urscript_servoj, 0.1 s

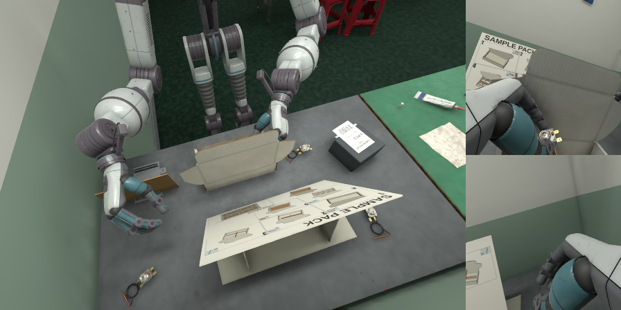R joints 12 13 15 107 39 -52 29, 696 -325 965, 49 60 -63, 85 -50 18, 16, tips 21 39 153, 30 76 154, 6 76 154. L joints 10 29 -33 117 12 -30 69, 558 -16 915, 26 -77 -59, -96 -14 -24, 7, tips 22 -38 153, 24 -77 154, 9 -55 79. Torso joints 566. Base. Camera 888 -137 1489, -50 8 -86, 28 96 -8
servoj([0.2095, 0.2301, 0.2558, 1.8661, 0.6750, -0.9107, 0.5094]) # right
rq_move(221) # right
set_thumb([0.021, 0.039, 0.153]) # right
set_index([0.030, 0.076, 0.154]) # right
set_middle([0.006, 0.076, 0.154]) # right
servoj([0.1665, 0.5148, -0.5821, 2.0406, 0.2140, -0.5256, 1.2068]) # left
rq_move(240) # left
set_thumb([0.022, -0.038, 0.153]) # left
set_index([0.024, -0.077, 0.154]) # left
set_middle([0.009, -0.055, 0.079]) # left
set_torso([0.566])
set_base([0.000, 0.000, 0.0000])

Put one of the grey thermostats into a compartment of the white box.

servoj([0.2079, 0.2303, 0.2561, 1.8661, 0.6761, -0.9104, 0.5088]) # right
rq_move(220) # right
servoj([0.2210, 0.5456, -0.6270, 2.0202, 0.2921, -0.5973, 1.1874]) # left
rq_move(255) # left
set_thumb([0.024, -0.048, 0.151]) # left
set_index([0.026, -0.067, 0.151]) # left
